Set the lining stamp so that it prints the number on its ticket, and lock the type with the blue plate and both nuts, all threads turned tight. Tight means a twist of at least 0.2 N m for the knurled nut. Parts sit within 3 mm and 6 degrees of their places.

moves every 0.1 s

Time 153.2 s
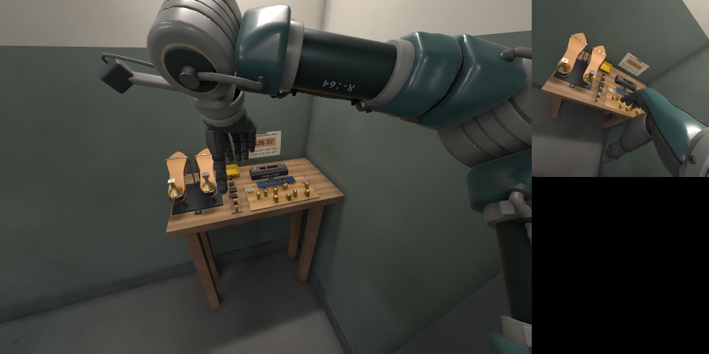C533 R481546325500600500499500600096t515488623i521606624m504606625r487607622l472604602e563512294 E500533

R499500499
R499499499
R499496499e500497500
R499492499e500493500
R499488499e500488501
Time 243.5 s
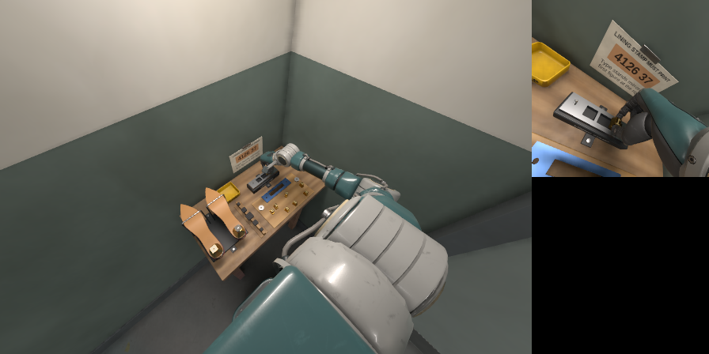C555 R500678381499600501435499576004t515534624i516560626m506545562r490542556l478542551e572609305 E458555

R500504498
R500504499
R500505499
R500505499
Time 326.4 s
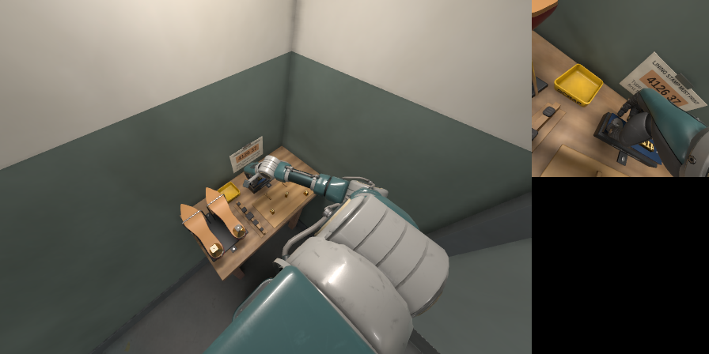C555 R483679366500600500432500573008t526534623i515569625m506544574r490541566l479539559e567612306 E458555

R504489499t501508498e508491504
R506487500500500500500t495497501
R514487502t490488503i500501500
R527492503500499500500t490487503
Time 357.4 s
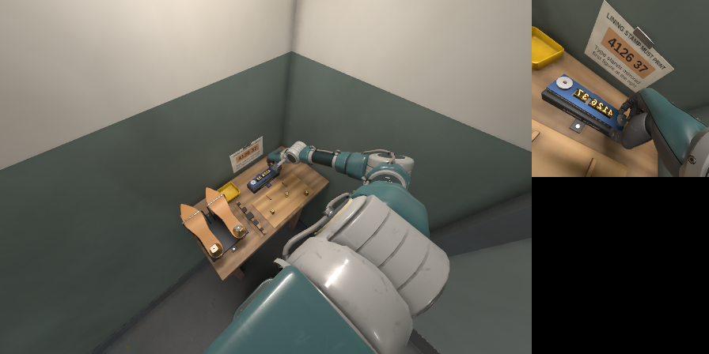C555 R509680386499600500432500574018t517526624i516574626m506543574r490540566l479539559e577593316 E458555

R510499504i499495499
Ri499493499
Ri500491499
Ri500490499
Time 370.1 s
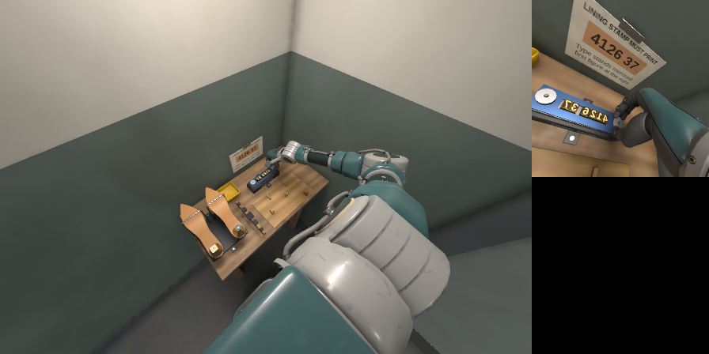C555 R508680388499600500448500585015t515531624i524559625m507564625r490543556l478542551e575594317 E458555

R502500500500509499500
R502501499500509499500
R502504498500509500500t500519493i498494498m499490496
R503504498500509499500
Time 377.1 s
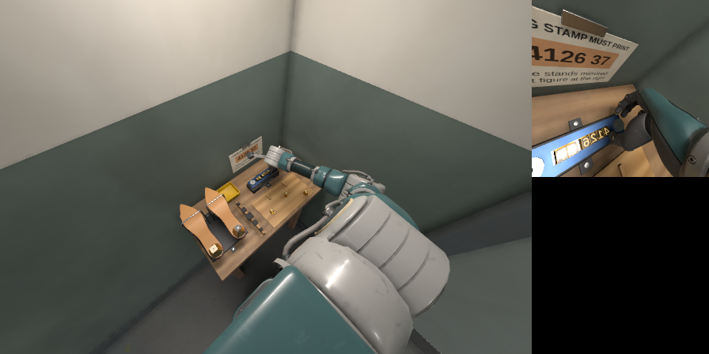C555 R506679389498600501511499599036t515521624i524572625m506572626r490541566l478539559e566610309 E458555

hold
hold
R504498498499500499500
R507496497499499498500
R504492497499497498500
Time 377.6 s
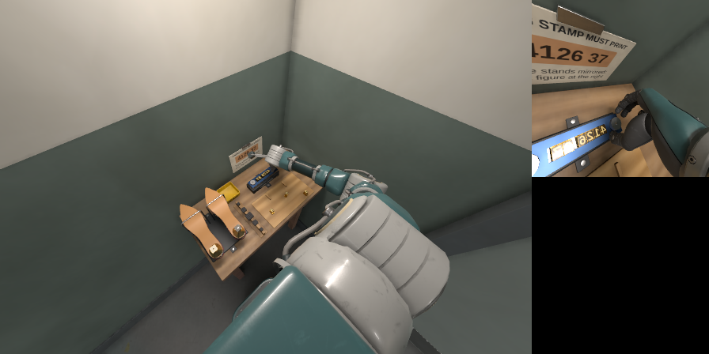C555 R508678388500600500510500600035t515522624i524572625m506572626r490541566l479539559e567609310 E458555

R498489495500492499500
R490491490500481500500
R484496484500470500500
R480499480500461500500
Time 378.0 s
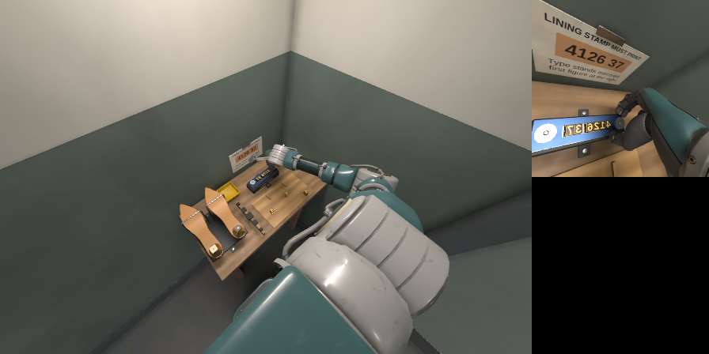C555 R503675384501600500479500598035t515522624i524572625m506572626r490541566l479539559e571604311 E458555

R478499479500456500500
R477499478499455500500
R477499479499456501500
R480499481500460501500e496473522
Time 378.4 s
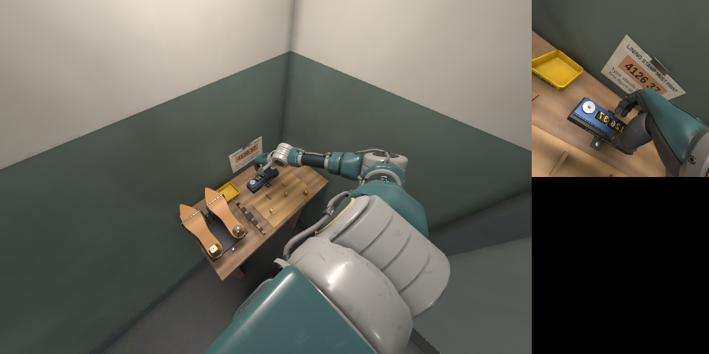C555 R494676375501600499425501566035t515522624i524572625m506572626r490541566l479539559e575594317 E458555

R483499483500464501500
R484498484500466500500
R481498483500465500500
R480498482500464501500
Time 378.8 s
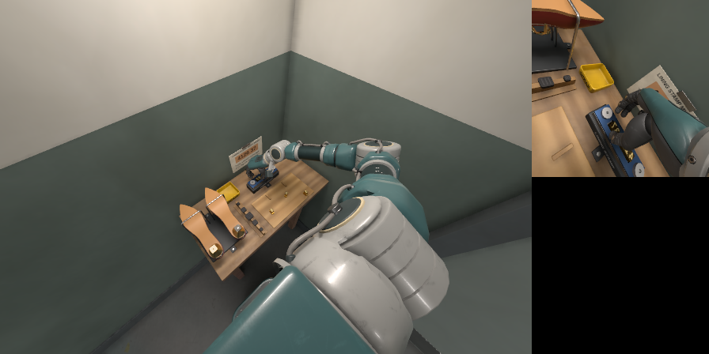C555 R487675369501600500403501523035t515522624i524572625m506572626r490541566l479539559e571589323 E458555

R484499484500469501500
R488500488500478501500
R494505493500488500500
R498510497
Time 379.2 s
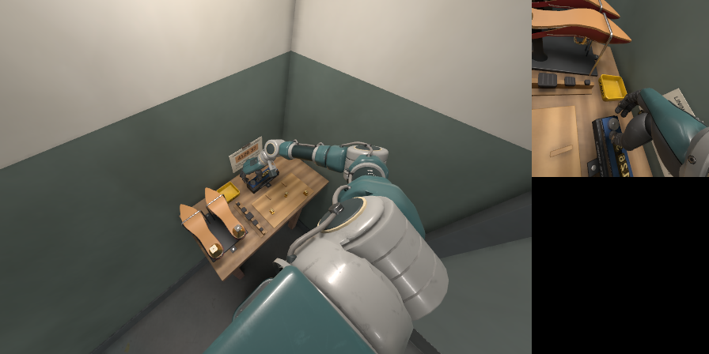C555 R483677365500600500400500495035t515522624i524572625m506572626r490541566l479539559e565594323 E458555

R500510499
R500508499
R500505498
R500502498
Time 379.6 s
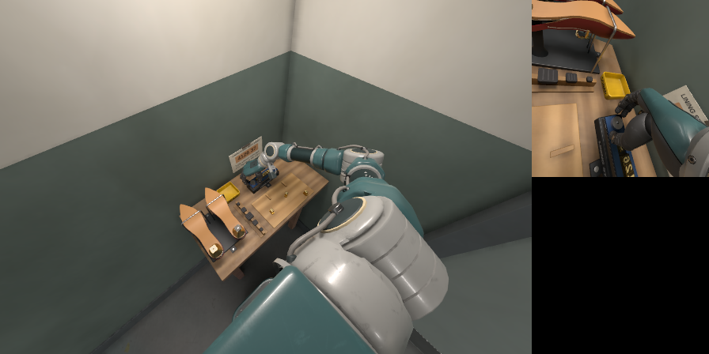C555 R483680365500600500400500495035t515522624i524572625m506572626r490541566l479539559e564596323 E458555

hold
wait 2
R499498498t500503500i500497500m500497500
Rt500505500i500495500m500494500
Rt500505500i500495500
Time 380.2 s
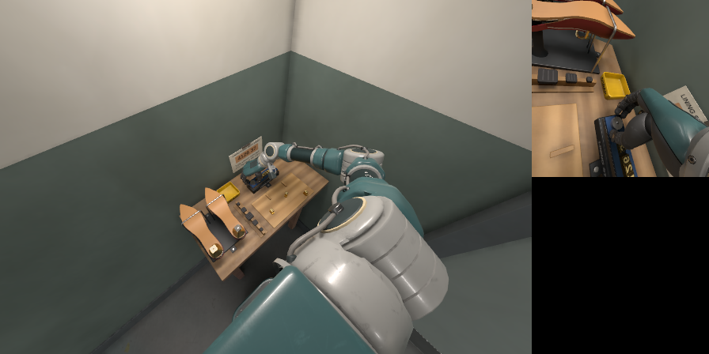C555 R483680365500600500400500495028t515525625i524568625m506568626r490541566l479539559e564596323 E458555

Rt500505500i500495500m500494500
Rt500505500i500495500m500494500
Rt500500499i500495500m500494500
Rt500499500i500495500m500499500
R500500499t500506499i500498499m500497498
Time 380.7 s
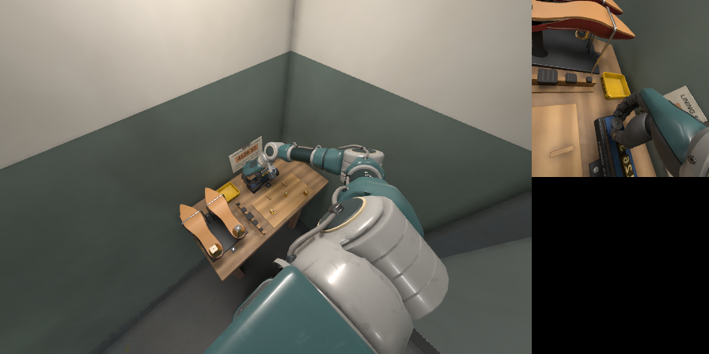C555 R483680365500600500400500495021t515526625i524562626m506563626r490541566l479539559e564596323 E458555

Rt502518496i499494498m500492497r500500498l500500498
Rt502522493i498492497m499490496r500500497l501500497
Rr500500497
Rt502520494i498490497m499489496r500500497l501501497
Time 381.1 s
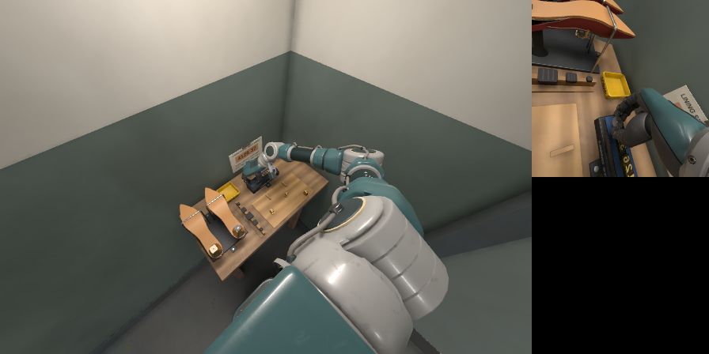C555 R483680365500600500400500495017t515530624i523563625m506562626r490540563l479539556e564596323 E458555

Rr500500497
Rt502521493i499489496m500489495r500500497l500501498
Rr500500497l500500498
Rt503522492l500500498
Rr500501497l500501498
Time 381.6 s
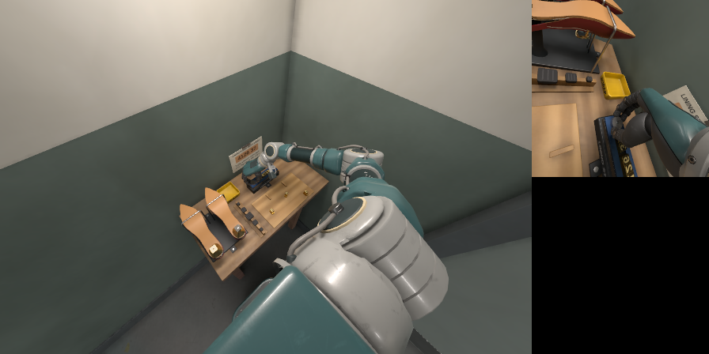C555 R483680365500600500400500495017t515530624i524562625m506561625r490540558l479540553e564596323 E458555

hold
hold
R500499498500506500500r499501499l500501499
R500499498500512500500
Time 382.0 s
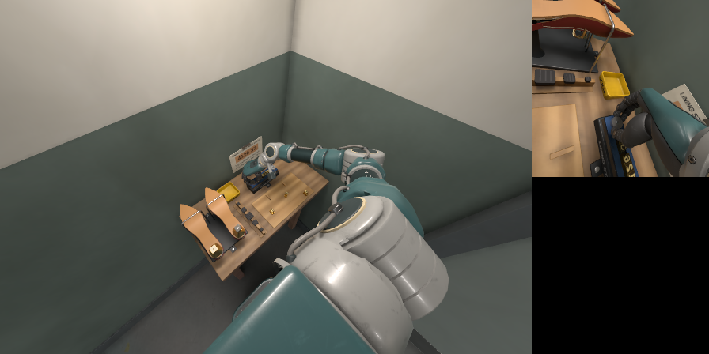C555 R483680365500600500400500501017t515530624i524562625m506561625r490542556l478542551e564596322 E458555

R500499498500514500500
R500499498500514500500
R500499499500512500500
R500499499501510500500
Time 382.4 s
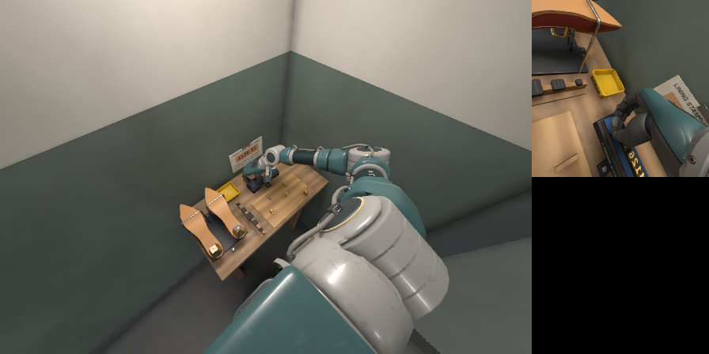C555 R483680365500600500402500519017t515530624i524562625m506561625r490542556l478542551e567594322 E458555

R500499498501509500500
R500499498500509500500
R500499499500509500500
R500499499500508500500t503523492i498488496m500489495r500501499
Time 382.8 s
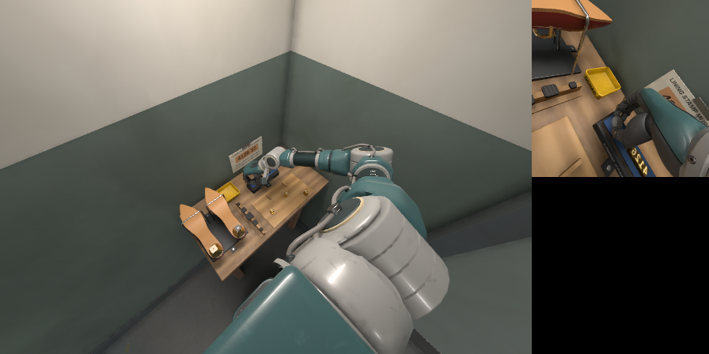C555 R483680365500600500405500531017t515530624i524562625m506561625r490542556l478542551e568593322 E458555

R500499498500508500500
R500499498500508500500t503524492m499488495
R500499498500508500500
R500499498500509500500t504525491i497487496e501500499
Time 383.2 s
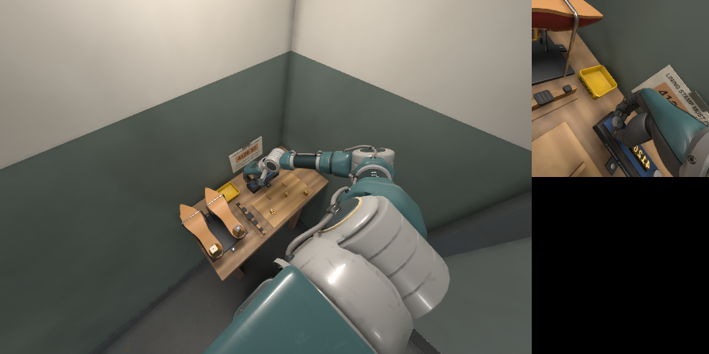C555 R483680365500600500409500542017t514530624i524562625m506561625r490543556l478542551e569594321 E458555

R499499499500509500500
R499499499501508500500m500487494
R500499499501508500500
R500499499500509500500t504527490i498486495
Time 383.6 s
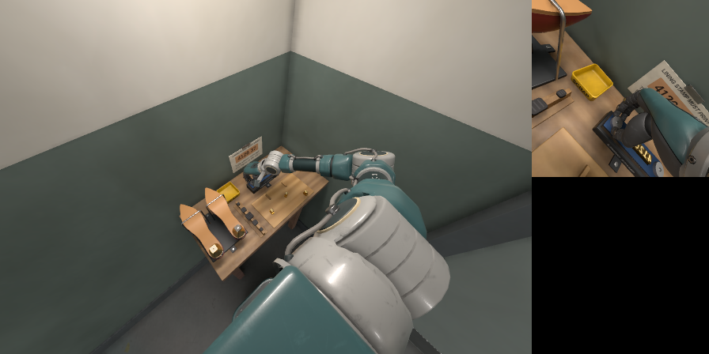C555 R483680366500600500415500553017t515530624i524562625m506561625r490543556l478542551e570595320 E458555

R500499498500509500500
R500499498500508500500
R500499499500508500500
R500499499500509499500
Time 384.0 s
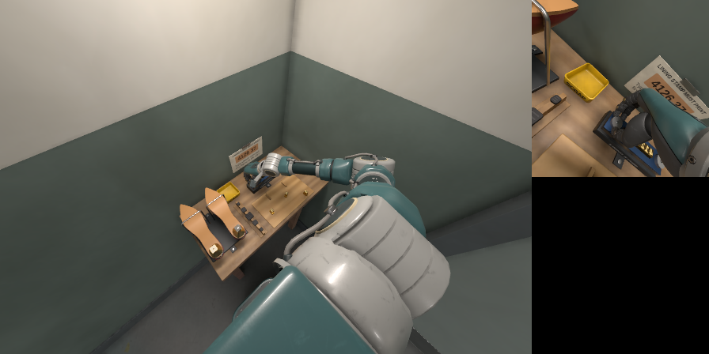C555 R483680366500600500422500562016t514530624i524562625m506561625r490543556l478542551e570598317 E458555

R500499498500509499500
R500499498500509500500
R500499499501508500500
R500499499501508500500
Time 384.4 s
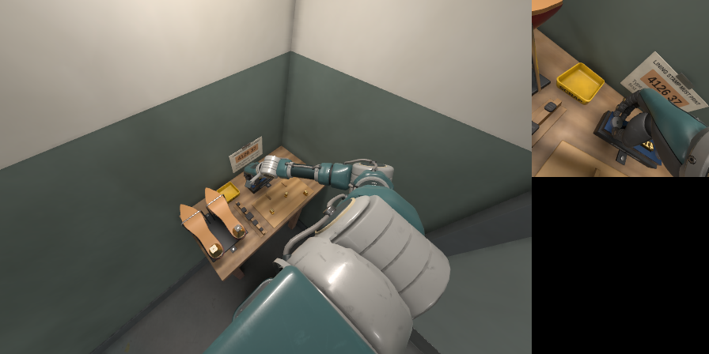C555 R483680366500600500430500571016t513530624i524562625m506562625r490543556l478542551e570601315 E458555

R500499499500508500500t506527490
R500499499500509500500
R500499499500509500500
R500499499500509500500
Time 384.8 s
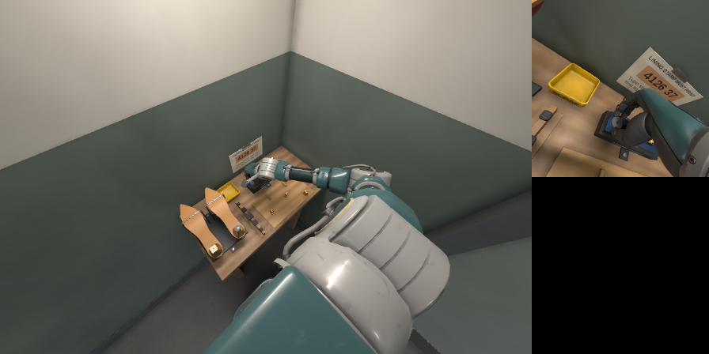C555 R483680366500600500439500579016t514530624i524561625m506562625r490543556l478542551e569604312 E458555

R500499499500509500500
R500499499501509500500
R500499499501509500500t507527490
R501499499500508500500
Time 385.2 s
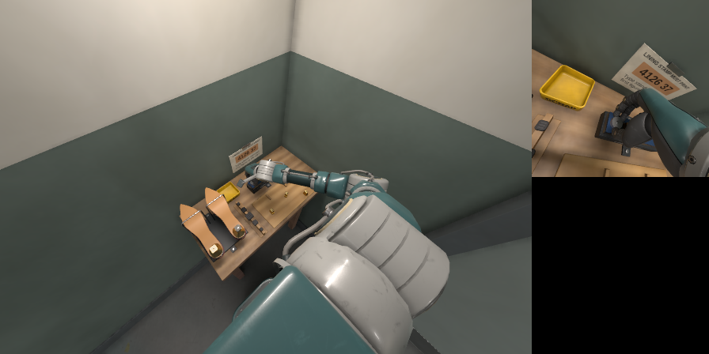C555 R483680366500600500450500586016t513530624i525561625m506562625r490543556l478542551e568608310 E458555

R500499499500508500500
R500499499500508499500
R500499499500507499500t508527490
R500499499500505500500
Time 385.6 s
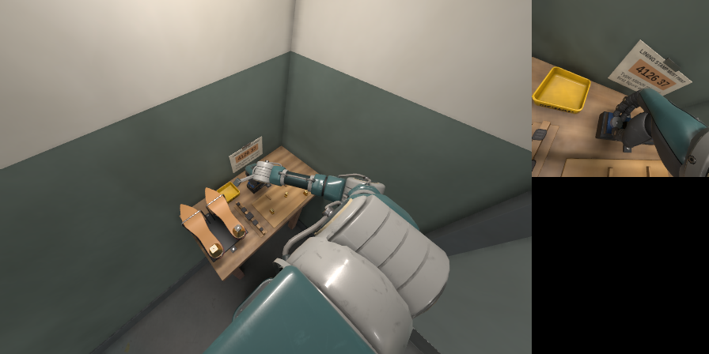C555 R483680366500600500458500591016t513530624i525561625m506562625r490543556l478542551e566610308 E458555

R500499499500504500500
R500499499500503500500
R500499499500503500500t509527490i497486495
R500499499501503500500e500500501
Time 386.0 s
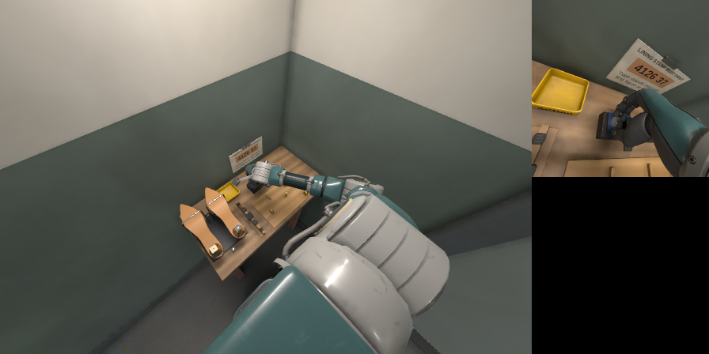C555 R483680366500600500462500592016t514530624i525561625m506562625r490543556l478542551e566611308 E458555

R500499499501503500500
R500499499500503500500
R500499499500504500500
R500499499500504500500
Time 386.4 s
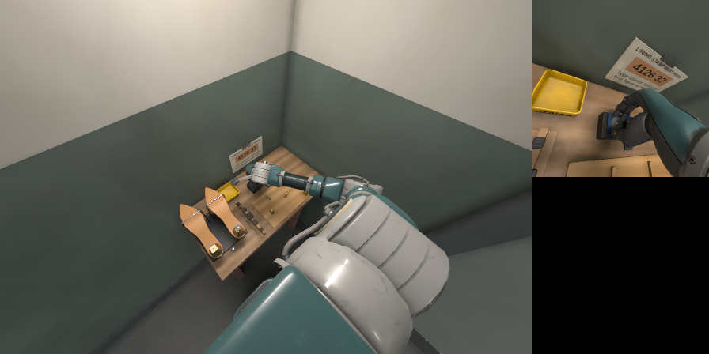C555 R483680366500600500466500594017t514530624i525561625m507562625r490543556l478542551e565612308 E458555

R500499499500503500500t510528489
R501499499500503500500
R501499499500503500500
R501500499500504499500t505527490m499486494
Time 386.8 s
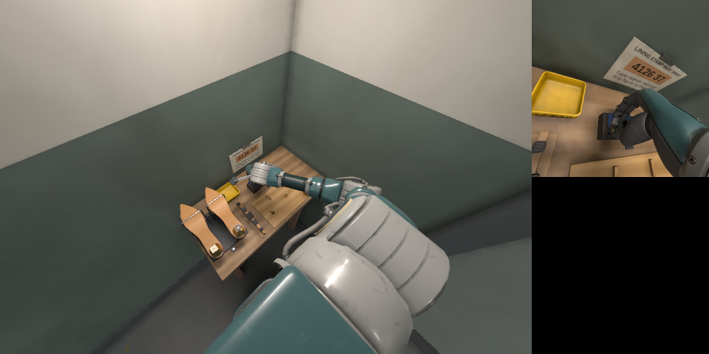C555 R483680366500600500469500595014t522532624i524560625m506562625r490543556l478542551e565613307 E458555

Rt500525491
R502499499500503500500
R502499499500504500500t499525491i497487495
R502500499
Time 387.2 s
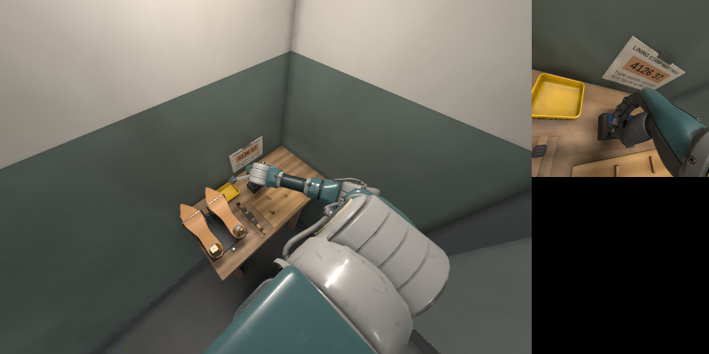C555 R483679366500600500473500596014t520532624i524560625m506562626r490543556l478542551e564614307 E458555

R502500499501502500500
Rt499525490i497488495
hold
R502500499500501499500
